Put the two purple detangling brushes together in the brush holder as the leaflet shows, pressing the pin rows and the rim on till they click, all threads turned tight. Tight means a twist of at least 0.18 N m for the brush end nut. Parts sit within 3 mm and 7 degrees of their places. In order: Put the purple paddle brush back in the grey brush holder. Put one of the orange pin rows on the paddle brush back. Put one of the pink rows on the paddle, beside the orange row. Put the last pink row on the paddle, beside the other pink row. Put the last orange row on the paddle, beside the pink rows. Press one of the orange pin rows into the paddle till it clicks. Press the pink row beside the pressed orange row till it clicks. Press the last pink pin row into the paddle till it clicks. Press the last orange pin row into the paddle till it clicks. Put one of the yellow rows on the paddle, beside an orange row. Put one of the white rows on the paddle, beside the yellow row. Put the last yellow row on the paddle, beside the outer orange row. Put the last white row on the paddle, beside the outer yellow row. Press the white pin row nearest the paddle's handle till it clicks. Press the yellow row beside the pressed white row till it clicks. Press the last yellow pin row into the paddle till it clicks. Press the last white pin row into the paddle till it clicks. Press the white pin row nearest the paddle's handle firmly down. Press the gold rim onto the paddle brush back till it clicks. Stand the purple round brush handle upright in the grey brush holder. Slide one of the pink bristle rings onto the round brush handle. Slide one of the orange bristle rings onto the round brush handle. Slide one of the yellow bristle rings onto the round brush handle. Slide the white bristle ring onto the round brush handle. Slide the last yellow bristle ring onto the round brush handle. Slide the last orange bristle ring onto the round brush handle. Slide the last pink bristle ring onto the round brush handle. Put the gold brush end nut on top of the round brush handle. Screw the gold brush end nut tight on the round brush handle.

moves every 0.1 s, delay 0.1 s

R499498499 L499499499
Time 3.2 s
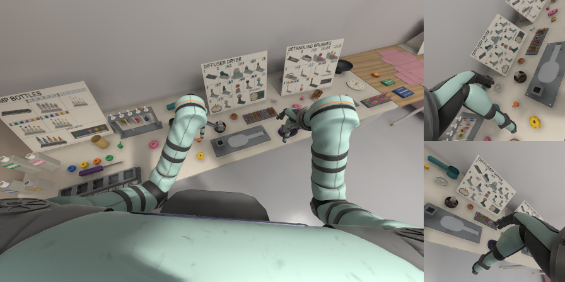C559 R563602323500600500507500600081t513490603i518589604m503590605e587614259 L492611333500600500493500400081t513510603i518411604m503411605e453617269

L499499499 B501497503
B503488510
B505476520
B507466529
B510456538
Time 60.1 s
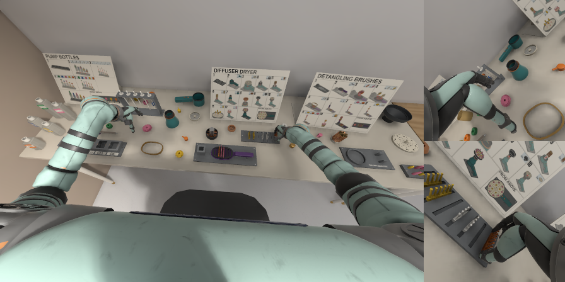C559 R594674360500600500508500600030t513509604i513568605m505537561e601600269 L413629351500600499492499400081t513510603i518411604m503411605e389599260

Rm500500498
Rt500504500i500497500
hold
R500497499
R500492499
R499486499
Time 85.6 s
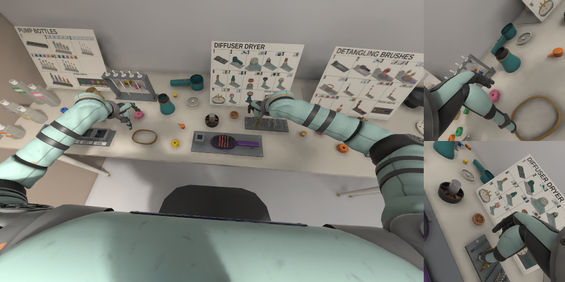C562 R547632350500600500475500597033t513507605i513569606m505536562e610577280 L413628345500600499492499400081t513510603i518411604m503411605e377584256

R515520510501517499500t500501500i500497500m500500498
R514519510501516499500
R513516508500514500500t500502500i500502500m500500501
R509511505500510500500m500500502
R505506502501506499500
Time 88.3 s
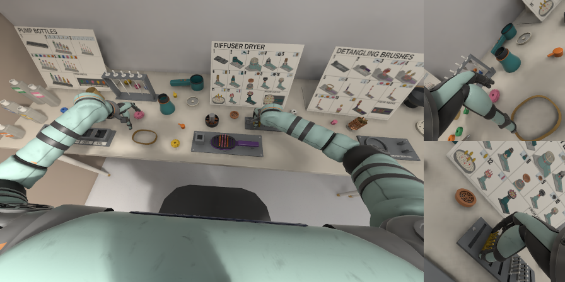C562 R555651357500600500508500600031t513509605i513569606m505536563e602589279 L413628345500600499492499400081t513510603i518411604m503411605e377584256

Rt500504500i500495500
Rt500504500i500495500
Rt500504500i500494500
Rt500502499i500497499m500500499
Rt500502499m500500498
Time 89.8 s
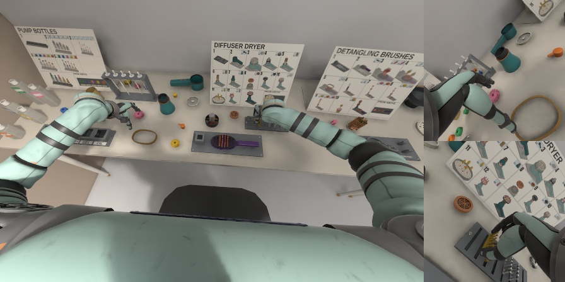C562 R553643356500600500508500600023t513514605i513563606m505536559e604586280 L413628345500600499492499400081t513510603i518411604m503411605e377584256

R470472482e493499507
R463481478e486506507
R458490475e480512507
R456495473e475515507
R455498473e471516506
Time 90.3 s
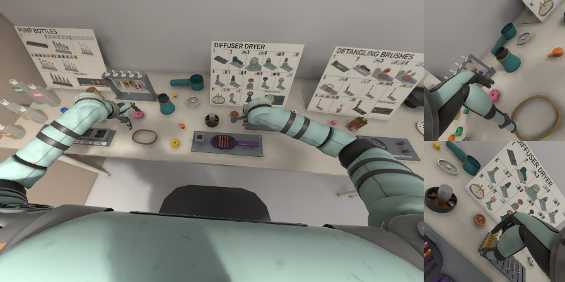C562 R535632345500600500508500600023t513514605i513563606m505536559e599587283 L413628345500600498492498400081t513510603i518411604m503411605e377584256

R455501473500500500500e468517505
R457504473e467518503
R462510476e468517499
R468514480e472514497
R478513486e481509497
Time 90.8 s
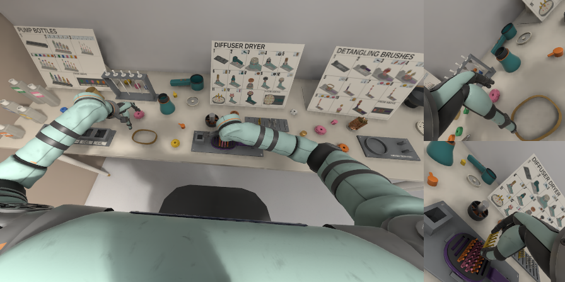C562 R511636331500600500509500600023t513514605i513563606m505536559e582597284 L413628345500600499492499400081t513510603i518411604m503411605e377584256

R488510491e489506498
R496505496
R500500498
hold
hold
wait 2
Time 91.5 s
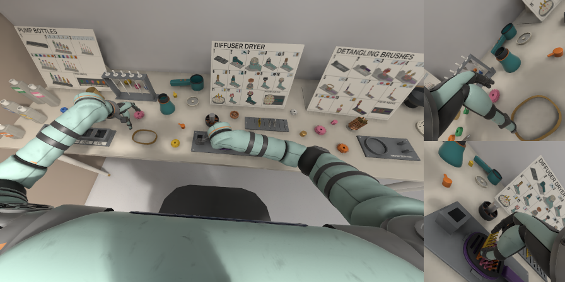C562 R506640328500600500508500600023t513514605i513563606m505536559e577600283 L413628345500600499492499400081t513510603i518411604m503411605e377584256

hold
R500501500500501499500t501504499i499497499m500500499
R499503500500501498500
R499507499501501497500
R499511499501501497500
R500511499
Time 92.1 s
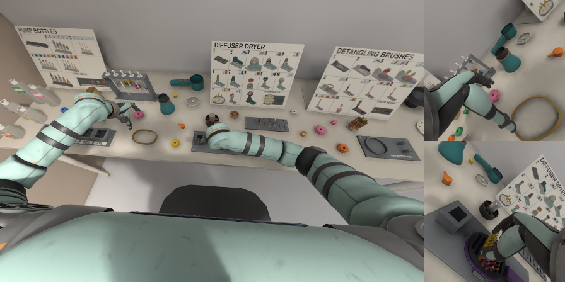C562 R506642328503600501510499600023t514514604i512564605m505536558e575600283 L413628345500600499492499400081t513510603i518411604m503411605e377584256

R500509499500500499500
R501507499
R501504499
R501502499
R501501499
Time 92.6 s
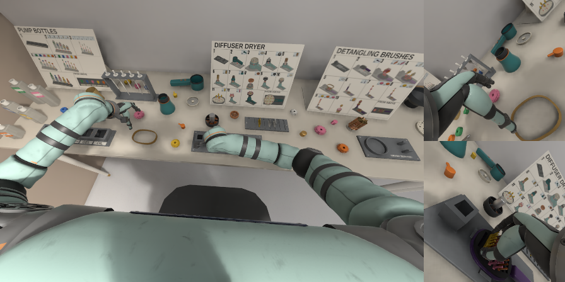C562 R506647328505600501510499599023t514514604i512564605m505536558e573601282 L413628345500600499492499400081t513510603i518411604m503411605e377584256

Rt499502500i501497500
Ri501497500
R501499499t499501500
hold
hold
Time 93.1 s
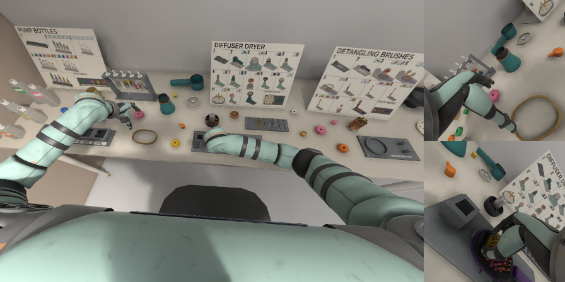C562 R506648328505600501510499599019t514517604i513560605m505536558e573601282 L413628345500600499492499400081t513510603i518411604m503411605e378584256

Rt499499500i499501500m500500501
Rt499495501i499507501m500500503
Rt499492501i499510501m500500504
Ri500510500
Rt500495500i500505500
hold
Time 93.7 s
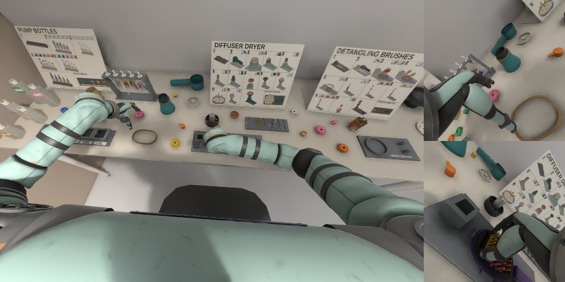C562 R506648328505600501510499599029t513511605i512568606m505536562e573601282 L413628345500600499492499400081t513510603i518411604m503411605e377584256

hold
hold
hold
R501493500t500504500i500497500
R503486500e502496504
R510479502i500497500e509494505
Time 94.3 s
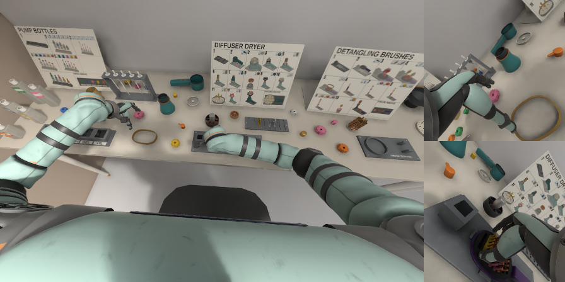C562 R506646329505600501510499599030t513510605i512569606m505536562e573601282 L413628345500600499492499400081t513510603i518411604m503411605e377584256

R518473506t500504500i500498500m500500499e516492504
R530476511500500501500i501498500m500500498e526489502
R540482514t500500499i500499500m500501500e534485500
R546489516500500501500t500499500m500500501e539483498
R549495518e539481495
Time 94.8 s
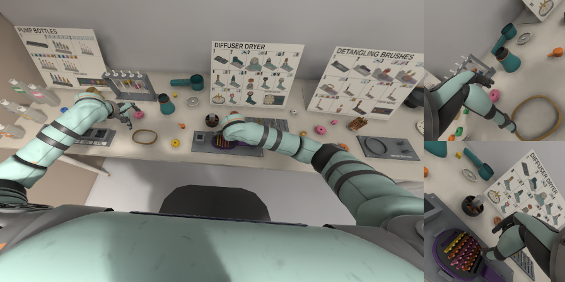C562 R521635334504600501510499599025t513514604i513566606m505537561e585596284 L413628345500600499492499400081t513510603i518411604m503411605e377584256

R550497518500500501500
R551498518
R551499518500500501500
R550499518
R549501518500500501500
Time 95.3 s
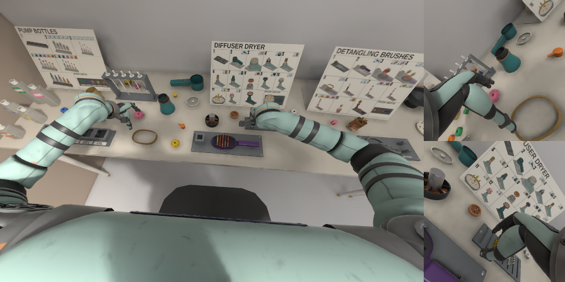C562 R548635345502600501510499600026t513513605i512566606m505536562e605586279 L413628345500600499492499400081t513510603i518411604m503411605e377584256

R548504518500499501500
R544511516500499501500e514488493
R538517513500500501500
R527516509
R517511505
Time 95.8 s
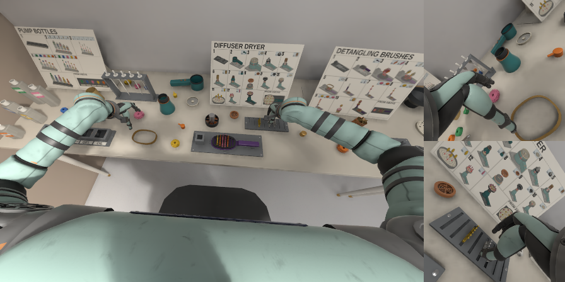C562 R571641354500600500509500600026t513513605i512566606m505536562e614579274 L413628345500600499492499400081t513510603i518411604m503411605e377584256

R508505502
hold
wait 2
R500499499
R499499499
hold
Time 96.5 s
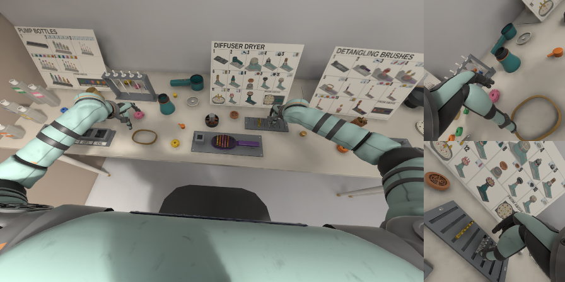C562 R574644355500600500509500600026t513513605i512566606m505536562e614580273 L413628345500600499492499400081t513510603i518411604m503411605e377584256

hold
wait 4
R501501499
R501505499
R501508499500500501500
R502509499
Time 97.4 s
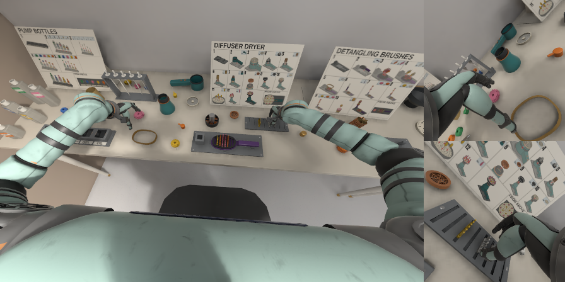C562 R574645355500600500509500600026t513513605i512566606m505536562e614580273 L413628345500600499492499400081t513510603i518411604m503411605e377584256

R501509498
R500509498
R500507499
R500504499
hold
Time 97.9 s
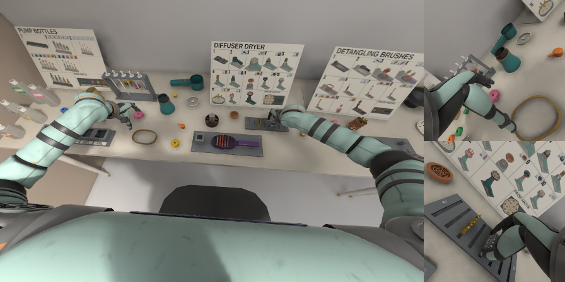C562 R574651355499600500509500600026t513513605i512566606m505536562e612583273 L413628345500600499492499400081t513510603i518411604m503411605e377584256

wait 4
R501498499
hold
hold
Rt500503500i500496500
Rt500505500i500494500
Rt500505500i500494500
Rt500505500i500493500
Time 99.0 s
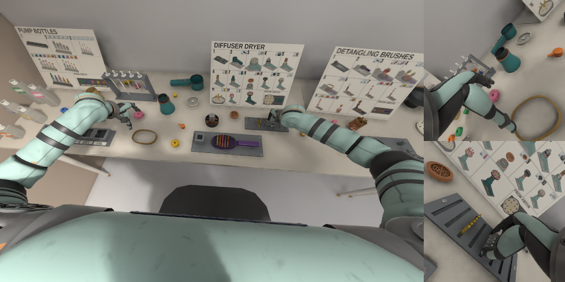C562 R575651355499600500509500600020t513516605i512562606m505536562e612583272 L413628345500600499492499400081t513510603i518411604m503411605e377584256

Rt500504500i500493500
Rt500502499i501495499
Rt500503499m500500498
hold
Rm500500497
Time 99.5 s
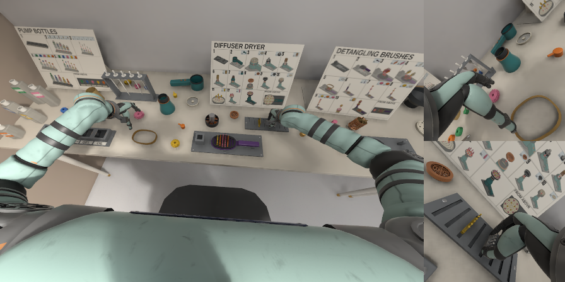C562 R575651355499600500509500600018t513517604i513559606m505536561e612583273 L413628345500600499492499400081t513510603i518411604m503411605e377584256

hold
hold
R500492500
R500484499
R495475497
R489468495
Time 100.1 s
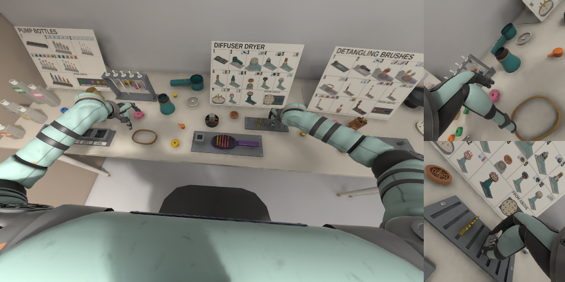C562 R575648355500600500509500600018t513517604i513559606m505536559e613582272 L413628345500600499492499400081t513510603i518411604m503411605e377584256

R479467491
R469471488e498493509
R461480485
R456489483
R454495483
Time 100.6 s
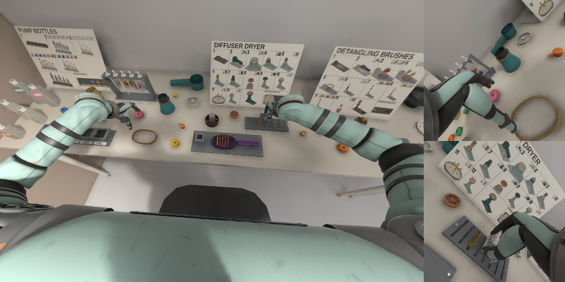C562 R561633350499600500509500600018t513517604i513559606m505536559e613578275 L413628345500600498492499400081t513510603i518411604m503411605e377584256

R453498482500499500500
R453499482
R453499481
R453498481e467514514
R453499482e465513513
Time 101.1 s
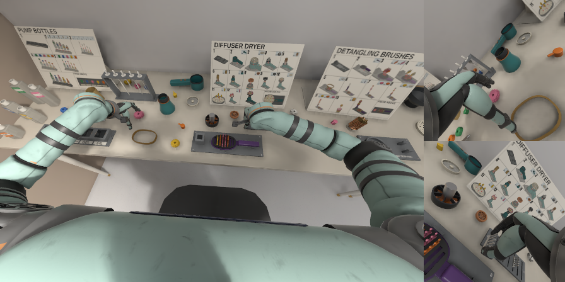C562 R535632340500600500508500600018t513517604i513559606m505536559e600588281 L413628345500600498492499400081t513510603i518411604m503411605e377584256

R454501482e462515510
R455504482t502503500m500500499e462515506
R460510484e464514503
R467514486e469512500
R478513490500499500500e479508499
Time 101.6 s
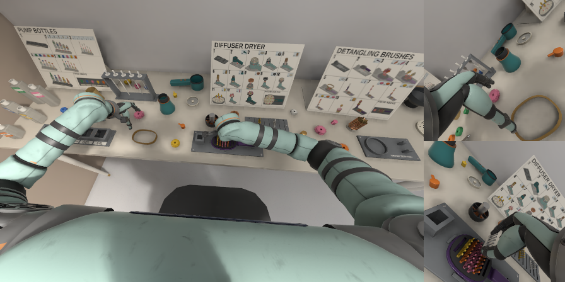C562 R510635331500600500508500600018t514517605i513559606m505536558e580596286 L413628345500600499492499400081t513510603i518411604m503411605e377584256

R488509494e488504499
R496504497e495502500
R500500498e499500500
hold
Rt499504499i500497499
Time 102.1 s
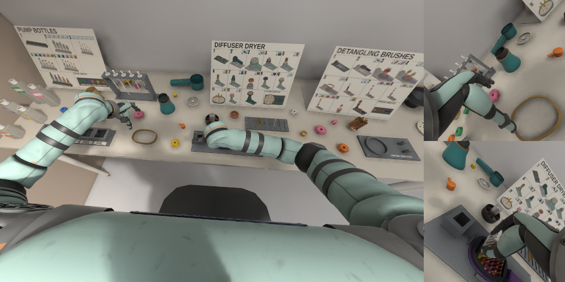C562 R503640328500600500508500600018t514517605i513559605m505536558e574598285 L413628345500600498492499400081t513510603i518411604m503411605e377584256

hold
hold
hold
hold
R501501500500501499500
